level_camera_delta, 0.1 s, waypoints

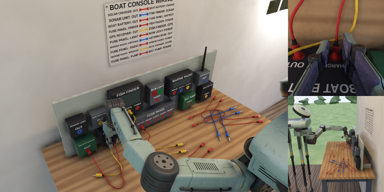R -145 795 774, -12 98 17, -81 0 -59, 23. Base. Camera 853, 0 56 83, 100 -1 0

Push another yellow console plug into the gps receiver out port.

R508496489500500501500 B500500500
